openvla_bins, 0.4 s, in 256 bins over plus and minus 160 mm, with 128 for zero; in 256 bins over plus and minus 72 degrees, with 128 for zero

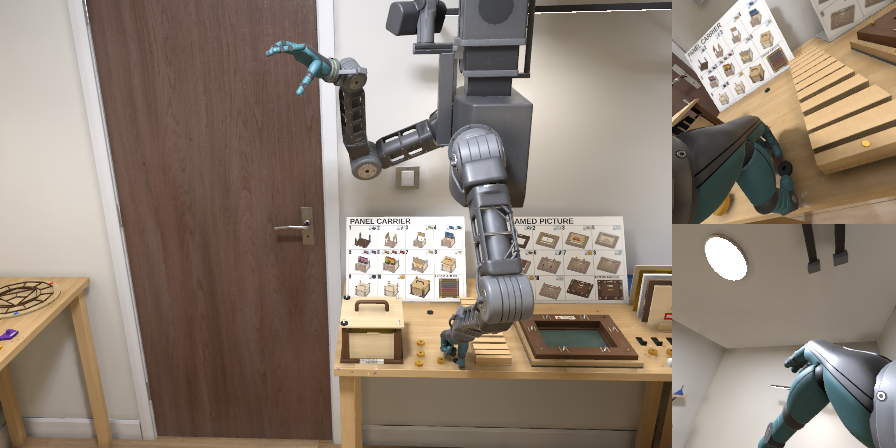R -121 -382 1490, -60 59 -54, -51 -81 -31, 96, tips 15 -12 123, 21 106 124, 4 106 125, -13 107 122. L 350 402 1741, 2 93 36, 19 35 -92, 17, tips 17 -24 107, 17 -69 108, 6 -44 74, -10 -41 66. Base. Camera 992, -3 -94 -35

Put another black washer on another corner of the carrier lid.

128 128 128 128 128 128 255 128 128 128 128 128 128 128 128 128 128 128 128 128 129 128 128 128 128 28 129 124 128 129 133 128 128 128 128 128 128 128 128 128 128
